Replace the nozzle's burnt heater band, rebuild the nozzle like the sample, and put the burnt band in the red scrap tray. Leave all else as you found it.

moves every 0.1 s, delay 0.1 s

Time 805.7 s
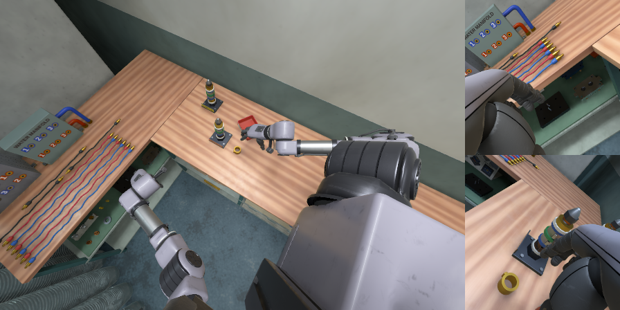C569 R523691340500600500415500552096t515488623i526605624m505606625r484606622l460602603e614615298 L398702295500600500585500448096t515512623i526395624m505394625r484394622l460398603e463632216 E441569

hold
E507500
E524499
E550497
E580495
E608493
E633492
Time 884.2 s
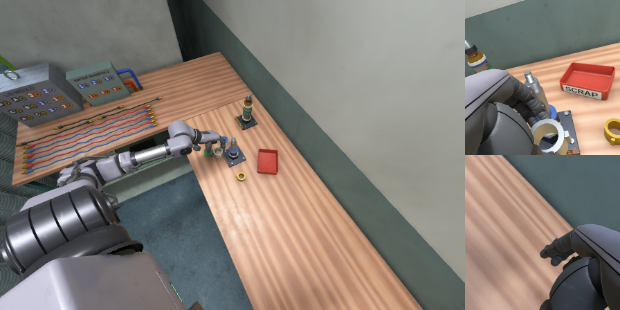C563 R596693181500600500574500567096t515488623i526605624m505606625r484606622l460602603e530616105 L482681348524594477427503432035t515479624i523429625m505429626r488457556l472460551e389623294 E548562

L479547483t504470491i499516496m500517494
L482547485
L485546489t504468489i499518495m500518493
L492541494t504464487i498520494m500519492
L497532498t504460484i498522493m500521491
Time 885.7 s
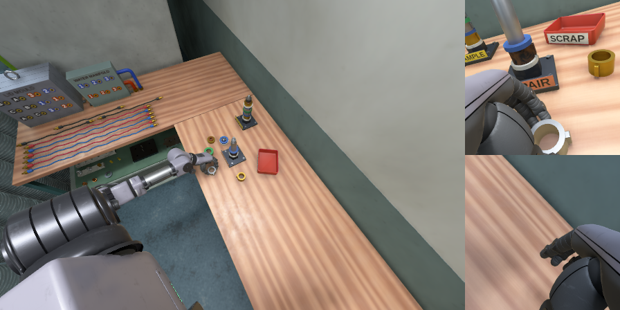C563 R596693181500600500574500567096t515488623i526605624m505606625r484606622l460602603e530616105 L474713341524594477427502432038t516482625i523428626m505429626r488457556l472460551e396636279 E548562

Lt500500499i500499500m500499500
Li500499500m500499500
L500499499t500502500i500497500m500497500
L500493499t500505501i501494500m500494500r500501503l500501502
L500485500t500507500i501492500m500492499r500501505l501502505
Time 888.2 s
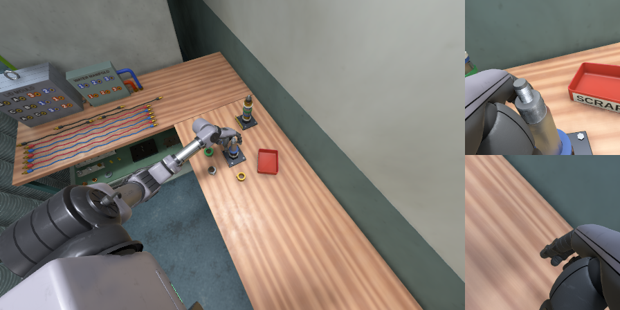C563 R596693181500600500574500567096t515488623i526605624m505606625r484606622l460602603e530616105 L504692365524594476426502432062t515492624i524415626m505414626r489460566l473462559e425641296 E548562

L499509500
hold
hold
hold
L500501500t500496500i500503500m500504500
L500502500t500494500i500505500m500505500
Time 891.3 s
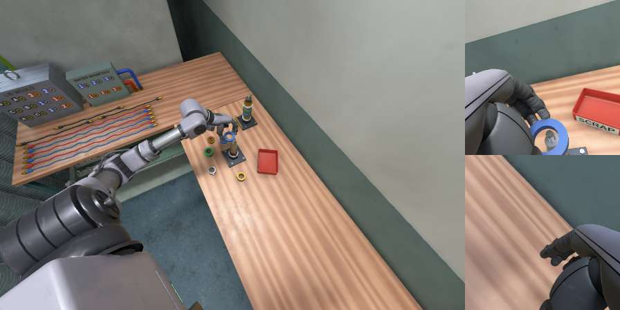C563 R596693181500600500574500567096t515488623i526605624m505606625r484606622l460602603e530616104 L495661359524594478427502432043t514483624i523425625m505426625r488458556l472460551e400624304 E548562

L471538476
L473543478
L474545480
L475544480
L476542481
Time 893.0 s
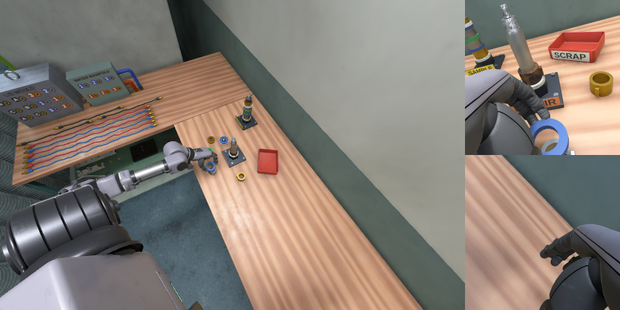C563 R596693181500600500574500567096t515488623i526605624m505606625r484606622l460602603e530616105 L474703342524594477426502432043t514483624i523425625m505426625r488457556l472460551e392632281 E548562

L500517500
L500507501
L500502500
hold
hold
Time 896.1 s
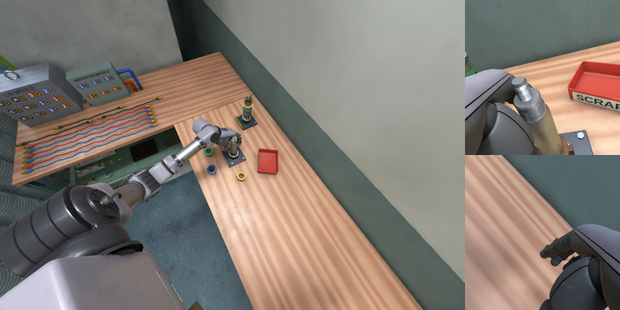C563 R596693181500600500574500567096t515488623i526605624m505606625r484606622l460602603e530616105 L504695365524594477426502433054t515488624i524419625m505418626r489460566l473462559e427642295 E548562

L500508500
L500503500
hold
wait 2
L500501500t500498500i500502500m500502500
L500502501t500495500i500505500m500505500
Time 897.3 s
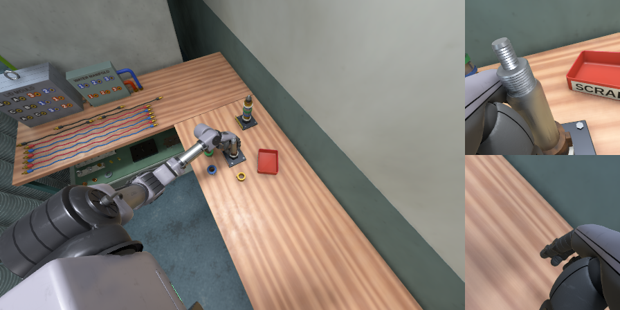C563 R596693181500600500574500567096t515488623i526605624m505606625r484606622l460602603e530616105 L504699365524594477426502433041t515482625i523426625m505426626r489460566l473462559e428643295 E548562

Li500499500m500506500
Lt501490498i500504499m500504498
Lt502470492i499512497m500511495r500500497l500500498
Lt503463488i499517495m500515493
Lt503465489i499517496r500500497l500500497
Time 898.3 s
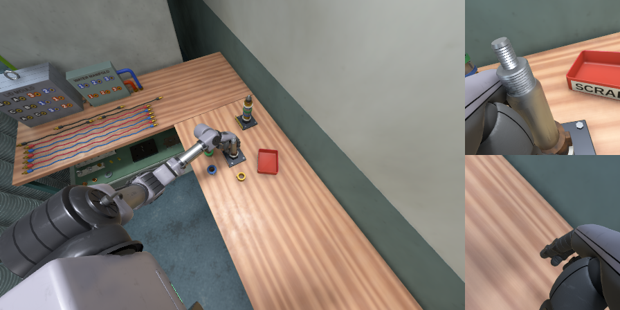C563 R596693181500600500574500567096t515488623i526605624m505606625r484606622l460602603e530616105 L504699365524594477426502432035t515480624i523429625m505430625r489460560l473462555e428643295 E548562

L501469501t506454480i498525492m500524490r500499497l500499498
L501455501t508455480m500524489r500499498l500499498
L500449501l500499498
L499443502r500499499
L499445502
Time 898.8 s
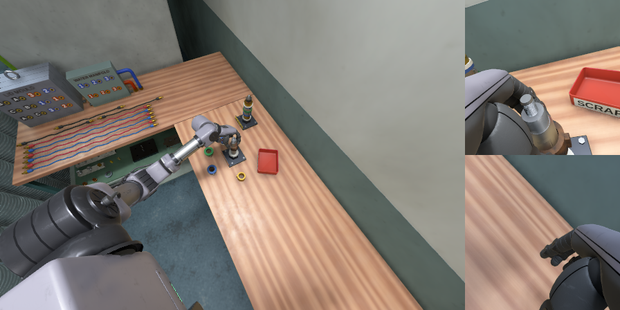C563 R596693181500600500574500567096t515488623i526605624m505606625r484606622l460602603e530616105 L504683365524594477426502432035t513479624i523429625m505429625r488458557l472461552e422640297 E548562

L501449501
L505453499
L511459497
L525487493
L539515489
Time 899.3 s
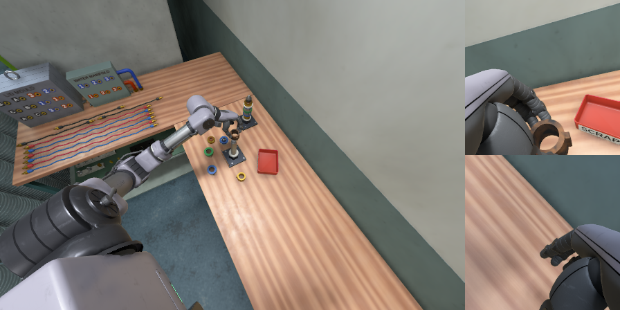C563 R596693181500600500574500567096t515488623i526605624m505606625r484606622l460602603e530616105 L507656365524595478426503432034t514479624i523429625m505430625r488458556l472460551e422635305 E548562

L546533485t508454479r500499500l500499499
L547536486
L546536487500500500500
L544534487
L545535487
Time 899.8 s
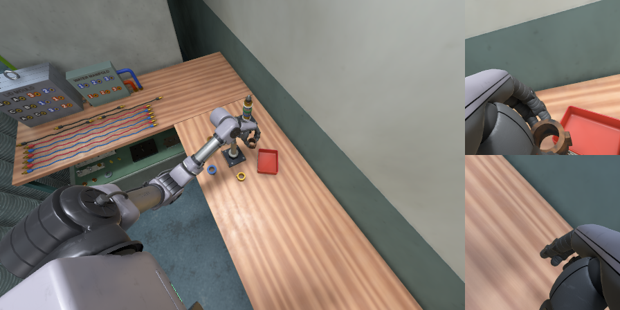C563 R596693181500600500574500567096t515488623i526605624m505606625r484606622l460602603e530616105 L528670359524594476426502433034t514479624i523428625m505430625r488457556l472460550e447645293 E548562

L543535488
L537538490
L526537492
L513531496
L504522499
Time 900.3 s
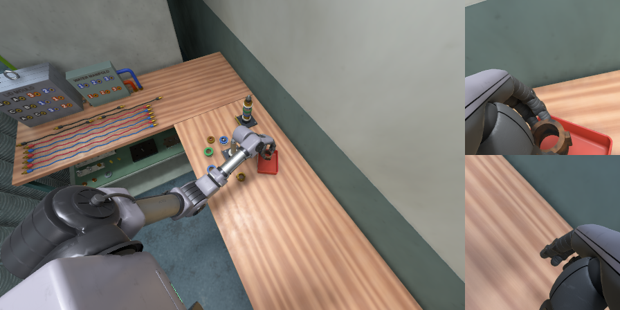C563 R596693181500600500574500567096t515488623i526605624m505606625r484606622l460602603e530616105 L549691352524594476426502433034t514479624i523428625m505430625r488457556l472460550e469644285 E548562

L499511501
hold
hold
hold
L501504500
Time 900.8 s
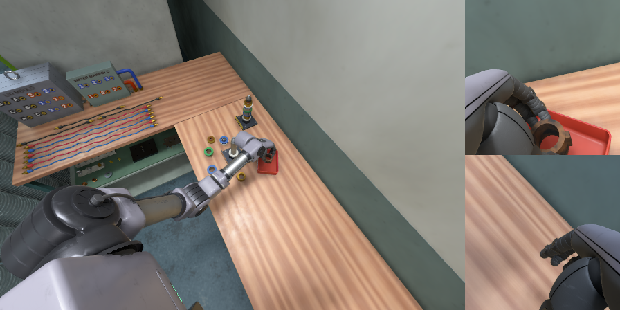C563 R596693181500600500574500567096t515488623i526605624m505606625r484606622l460602603e530616105 L549696352524594477426502433034t514479624i523428625m505430625r488457556l472460550e469644285 E548562

L501509500
L501518500
L501524500
L500526499t508454479i498526491m500523490
L500521500
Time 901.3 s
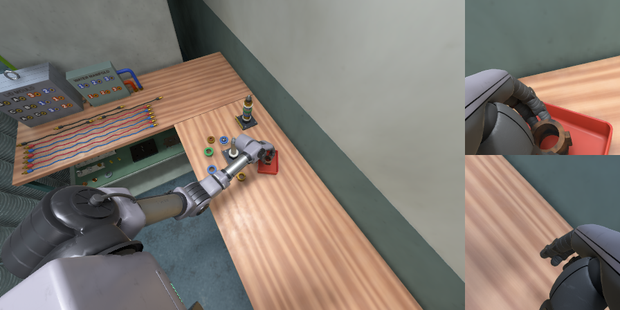C563 R596693181500600500574500567096t515488623i526605624m505606625r484606622l460602603e530616105 L550704352524594477426502433034t515479624i523428625m505430625r488457556l472460550e471643286 E548562

L500515500
L500508501
L500504500
hold
hold
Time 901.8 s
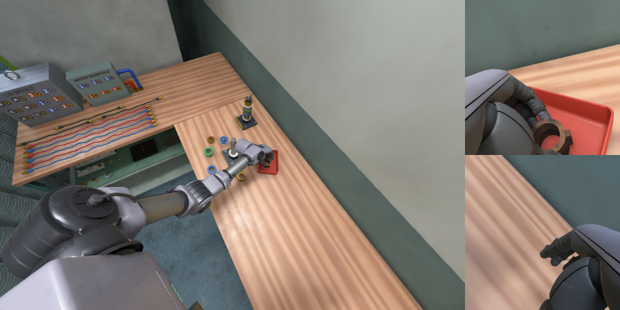C563 R596693181500600500574500567096t515488623i526605624m505606625r484606622l460602603e530616105 L550710352524594477426502433034t517479624i523428625m505430625r488457556l472460550e472642287 E548562

hold
L500500500t502475493i499513497m500512496
L500501500t500501500i500501500m500501500
Li500499500m500499500
hold
Lt500499500i500499500m500499500
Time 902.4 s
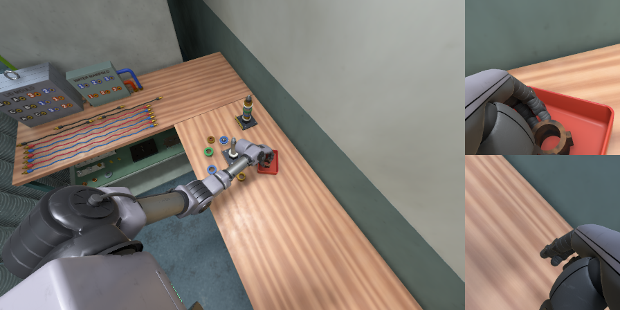C563 R596693181500600500574500567096t515488623i526605624m505606625r484606622l460602603e530616105 L550710352524594477426502432039t516482624i523427626m505429625r488457556l472460550e472642287 E548562

L500499500i500499500m500499500
L500493500t500503500i500495500m500495500
L498485499t500506500i501492500m500491500r500502504l500501504
L491477495500501500500t499508500i501491500m500491500r500501505
L480474489500502500500t499504500i500495500m500495500r500501505l500501504
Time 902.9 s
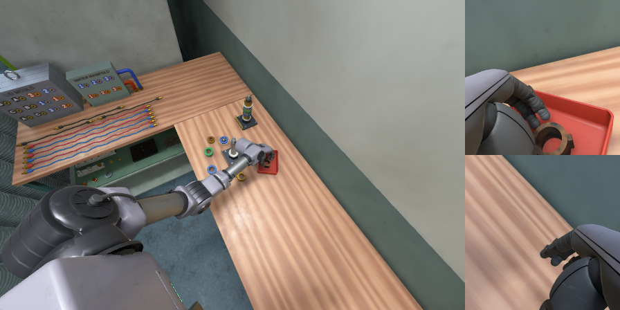C563 R596693181500600500574500567096t515488623i526605624m505606625r484606622l460602603e530616105 L549706352524594477426502433050t516486625i523420626m505422626r488458558l472460552e469644285 E548562

L466484481500503500500t499501500i500499500r500501505l500501504
L455497475500505500500t499499500i500502500r500501504l500501504
L450504472499506500500r500501504l500501504
L450505472499506500500t500499500i500501500l500501502
L455505475499505500500l500501501
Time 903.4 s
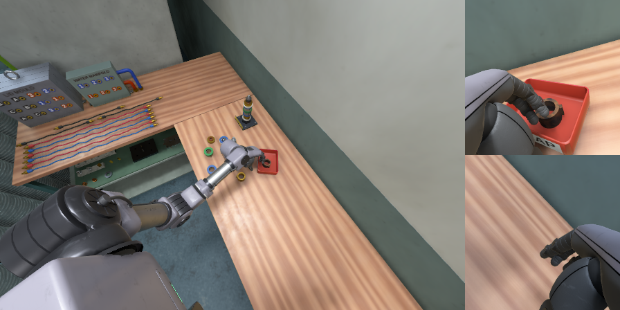C563 R596693181500600500574500567096t515488623i526605624m505606625r484606622l460602603e530616105 L528701340522594476421503438054t515488625i524419626m505419626r489459565l473462559e445651274 E548562

L460506478500504500500
L474509486500503500500
L488512493
L498508498
hold
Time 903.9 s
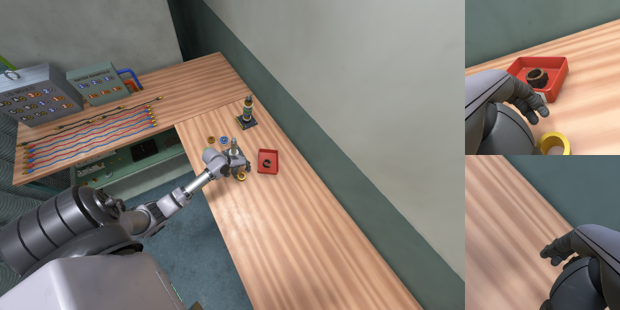C563 R596693181500600500574500567096t515488623i526605624m505606625r484606622l460602603e530616105 L514705332521594475418503442054t515488625i524419626m505419626r489459566l473463559e432651270 E548562

hold
hold
L500504500t500498500i500502500m500502500
L499509500499500500500t500495500i500505500m500505500
L499513500m500505500
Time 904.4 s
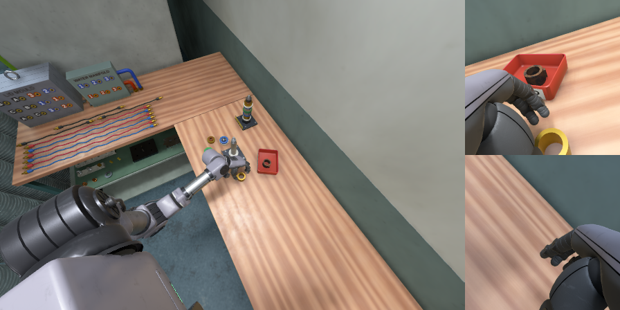C563 R596693181500600500574500567096t515488623i526605624m505606625r484606622l460602603e530616105 L514707332521594474418502442050t515486625i523421626m505421626r489459566l473463559e432651270 E548562

L500513500t500495500i500505500m500505500
L501510500t500496500i499505500m500505500
L501506500t500496500i499506500m500505500
Lt500501500i499506500m500505500
Lt500499500i500501500m500501500
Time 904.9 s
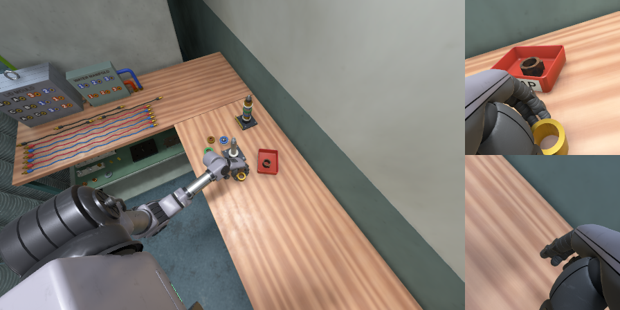C563 R596693181500600500574500567096t515488623i526605624m505606625r484606622l460602603e530616105 L514711332521594474418502442039t515482625i523427626m505427626r489459566l473463559e434651270 E548562

Lt501483496i499507498m500507497r500500499l500500499
Lt503466490i499514496m500513495r500500497l500500497
Lt504457483i498521493m500519492
Lt504459484r500500497
Lt505459484i498522493m500521492r500500497l500500498
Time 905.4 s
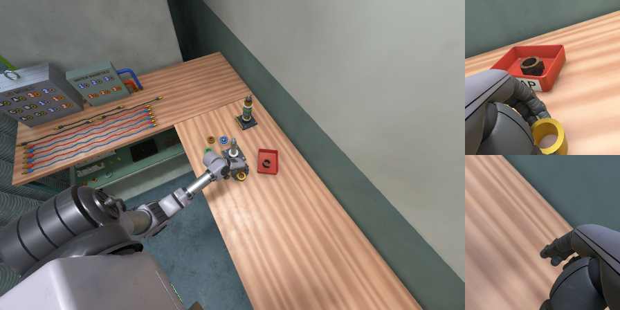C563 R596693181500600500574500567096t515488623i526605624m505606625r484606622l460602603e530616105 L514712332521594474418502442035t514479624i523429625m505429625r489459563l473463556e434651270 E548562

Ll500500498
L499499500r500500497l500500498
L499494500l500499498
L500486500r500499497l500499498
L501471501
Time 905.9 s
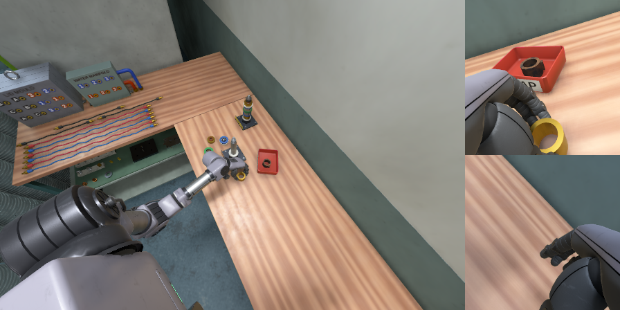C563 R596693181500600500574500567096t515488623i526605624m505606625r484606622l460602603e530616105 L514710332521594474418502442035t514479624i523429625m505429625r488459559l473462554e433651270 E548562

L500460501500499500500r500499498l500499498
L498457503500494500500
L497461506500489500500
L497470508500485499500r500499499l500499499
L497478509500483499500
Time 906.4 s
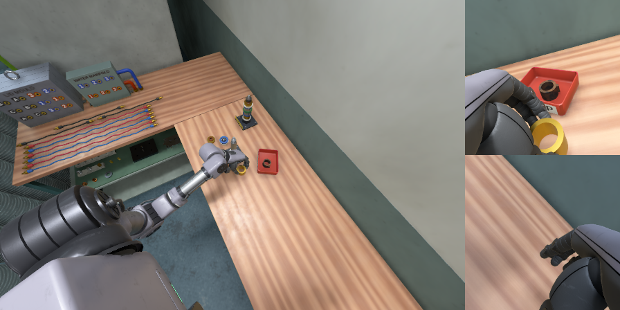C563 R596693181500600500574500567096t515488623i526605624m505606625r484606622l460602603e530616105 L513689335525594477427503431035t514479624i523429625m505429625r488458556l472461551e429651269 E548562

L497484509500482500500
L497485509500482500500
L497486509500482500500
L496485509500482500500
L497485508500483500500
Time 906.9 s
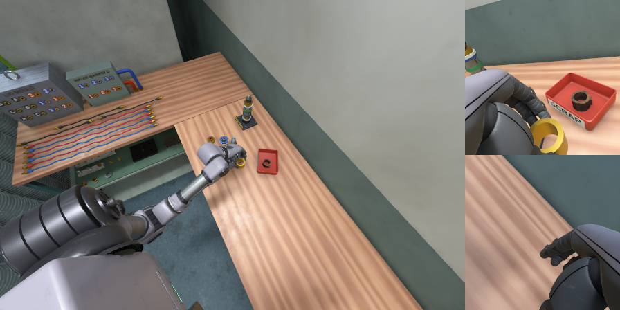C563 R596693181500600500574500567096t515488623i526605624m505606625r484606622l460602603e530616105 L511681340531594486454503411035t514479624i523429625m505429625r488457556l472460551e432652264 E548562

L497485509500482500500
L497486509500483501500
L497485509500482501500
L498484509500482500500
L498486508500482500500
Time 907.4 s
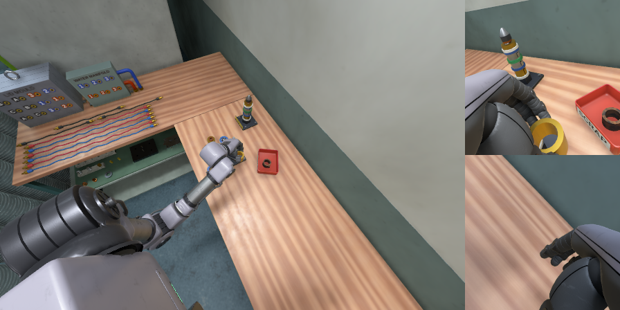C563 R596693181500600500574500567096t515488623i526605624m505606625r484606622l460602603e530616105 L510673345534594497485502401035t514479624i523429625m505429625r488457556l472460551e440653261 E548562

L497485509500482500500
L497485509500483501500
L497485509500483501500t507459484
L498486508500482500500
L497487509501482500500
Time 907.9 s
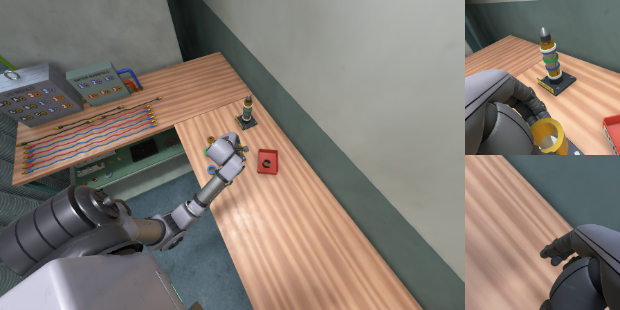C563 R596693181500600500574500567096t515488623i526605624m505606625r484606622l460602603e530616105 L508666349533594507514502401035t515479624i523429625m505429625r488457556l472460551e449652261 E548562

L497487509500482500500
L497488509500482501500
L498489509500482501500
L498492509500483500500
L498493509500483500500
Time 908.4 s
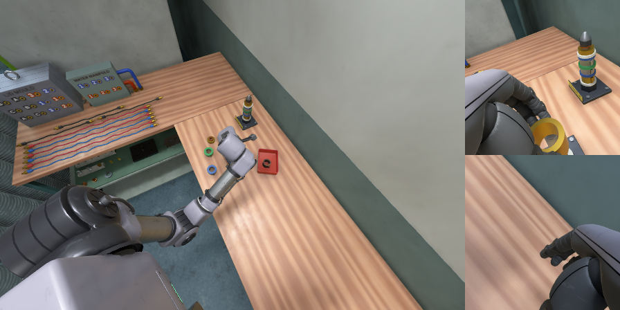C563 R596693181500600500574500567096t515488623i526605624m505606625r484606622l460602603e530616105 L507659355529594518549502413035t516479624i523429625m505429625r488457556l472460551e461650265 E548562

L497494509500482501500
L498495509500482500500
L498497510500482500500
L497498510500482500500
L498499509500482500500
